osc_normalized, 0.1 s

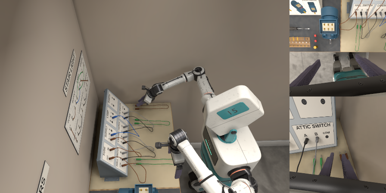R 452 -596 923, 51 -27 -81, -47 -88 0, 29. L 365 74 1229, 0 0 -100, 0 -100 0, 128. Base. Camera 580 608 2427, -9 -64 -76, -99 17 -2

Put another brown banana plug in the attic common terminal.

[0.008, -0.045, -0.101, -0.011, -0.025, -0.014, 0.55, 0.000, 0.000, 0.000, 0.000, 0.000, 0.000, -1.00, 0.000, 0.000, 0.000]
